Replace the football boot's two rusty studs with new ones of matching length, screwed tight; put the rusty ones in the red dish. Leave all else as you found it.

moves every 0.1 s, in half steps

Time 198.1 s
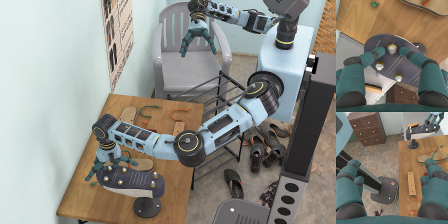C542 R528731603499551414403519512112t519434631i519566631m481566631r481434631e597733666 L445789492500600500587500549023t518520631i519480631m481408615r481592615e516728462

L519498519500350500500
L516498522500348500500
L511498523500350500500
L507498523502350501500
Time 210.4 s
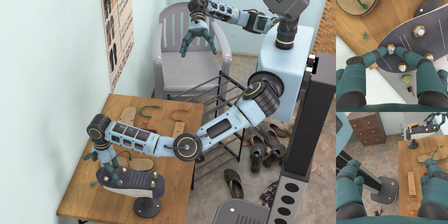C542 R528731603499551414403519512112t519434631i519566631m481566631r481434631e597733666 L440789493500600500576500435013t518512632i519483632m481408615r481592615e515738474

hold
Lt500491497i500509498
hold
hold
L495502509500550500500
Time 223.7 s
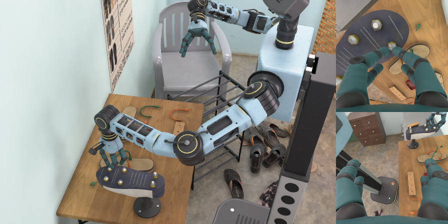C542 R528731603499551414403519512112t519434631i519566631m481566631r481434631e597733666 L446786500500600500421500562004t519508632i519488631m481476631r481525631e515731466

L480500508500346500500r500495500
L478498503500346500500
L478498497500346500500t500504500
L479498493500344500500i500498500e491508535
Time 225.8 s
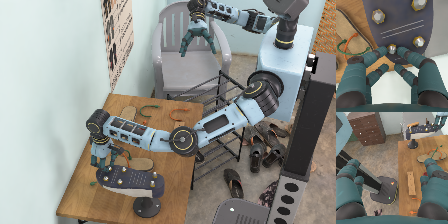C542 R528731603499551414403519512112t519434631i519566631m481566631r481434631e597733666 L439790499500600500455500411016t518517631i519485631m481487631r481512631e512734475

L503500499m500504500r500495500
Lm500504500r500495500
Li500499501m500504500r500495500
Lm500505500
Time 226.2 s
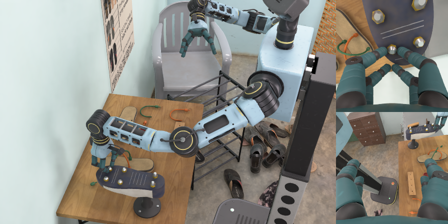C542 R528731603499551414403519512112t519434631i519566631m481566631r481434631e597733666 L439790499500600500455500411017t519517631i519484631m481491631r481506631e512734475

L503502499
L503504499t500488495i500517493m500516492r500483491
Lt500476488i500533481m500531478r500467477
L504502501500506500500t500498500i500504499m500504498r500495498
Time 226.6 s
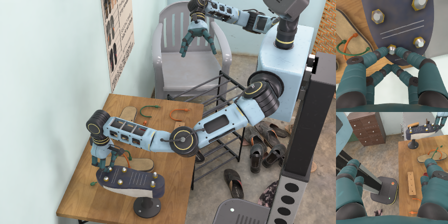C542 R528731603499551414403519512112t519434631i519566631m481566631r481434631e597733666 L439790499500600500455500411012t519514630i519486630m481494631r481504631e512734475

L506502506500542500500t500488496i500521491m500521489r500479488
L511502510500582500500t500488495i500521490m500522488r500478487
L515502513500612500500t500486494i500522490m500523487r500477486
L519502513500626500500t500486494i500523489m500523486r500476485
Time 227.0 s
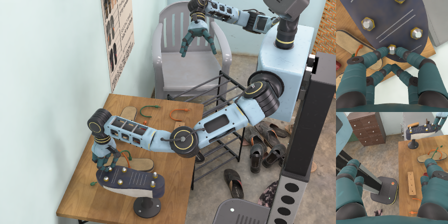C542 R528731603499551414403519512112t519434631i519566631m481566631r481434631e597733666 L440790500500600500422500437011t519513630i519486630m481494631r481504631e512734475

L522502509500632500500t500489495i500519491m500521489r500479488
L523502506500634500500t500493498i500513495m500515493r500485492
L525502502500634500500t500497500i500507498m500508497r500491496
L524502497501634498500
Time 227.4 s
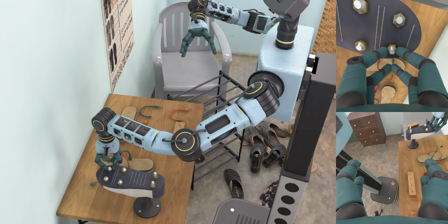C542 R528731603499551414403519512112t519434631i519566631m481566631r481434631e597733666 L443790501499600499400499506013t519514631i519485631m481493631r481505631e514733471

L523502493501636498500
L522502490501628498500t499495498i500508497m500510495r500490495
L516502490502594501500t499494497i500510496m500511494r500489494
L510502495503554499500t499493497i500511496m500513494r500487494
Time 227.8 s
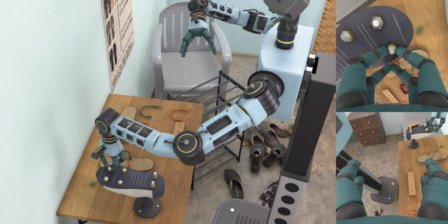C542 R528731603499551414403519512112t519434631i519566631m481566631r481434631e597733666 L446790500500600500423500564013t519514630i519485631m481493631r481505631e515732467

Lt500493497i500512495m500514493r500486493
Lt500492497i500513495m500515493r500485492
Lt500491497i500515494m500516492r500484491
L503502499500502500500t500490496m500517491r500483490
Li500517493m500518490r500481490
hold
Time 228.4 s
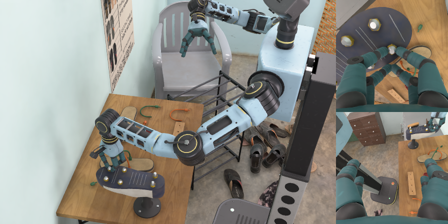C542 R528731603499551414403519512112t519434631i519566631m481566631r481434631e597733666 L446790500500600500427500568012t519514630i519486630m481494631r481504631e515732466

L503500499t500495499i500509497m500510496r500490496
L503498499t500501500i500499500m500499500r500500499
L503492499t500502500i500498500m500498500r500502500
L503484499t500504500i500496500m500496500r500504500
L503472499t500507500i500493500m500489500r500512500e499500502
L503462499t499505501i500495501m500489500r500513500
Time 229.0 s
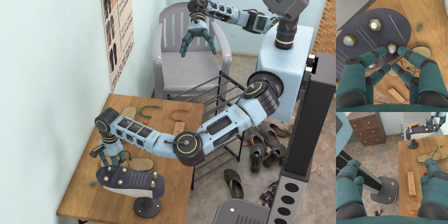C542 R528731603499551414403519512112t519434631i519566631m481566631r481434631e597733666 L446788500500600500427500568020t519518630i519482631m481489631r481509632e515732465

L504462499t499501501i500498501
Li500501500
hold
hold
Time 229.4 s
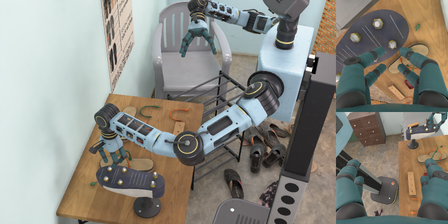C542 R528731603499551414403519512112t519434631i519566631m481566631r481434631e597733666 L447784500500600500427500569024t518520631i519480631m481481631r481519632e515731465

hold
hold
L496510505500454500500
L489522507500410500500
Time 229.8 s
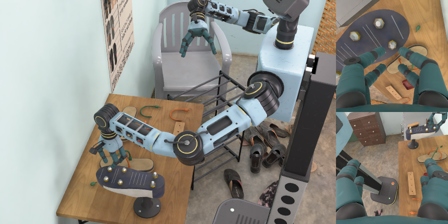C542 R528731603499551414403519512112t519434631i519566631m481566631r481434631e597733666 L446784500500600500420500560023t518519631i519480631m481480631r481520632e515731465

L484532509500374500500
L483534507500370500500
L488524504499402502500
L494512500499444502500
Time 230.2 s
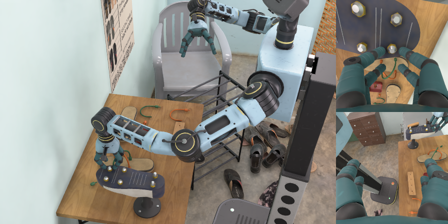C542 R528731603499551414403519513112t519434631i519566631m481566631r481434631e597733666 L443789501501600500400500505023t518519631i519480631m481480631r481520632e514733470

L500504500
hold
hold
L502498501500500500500
hold
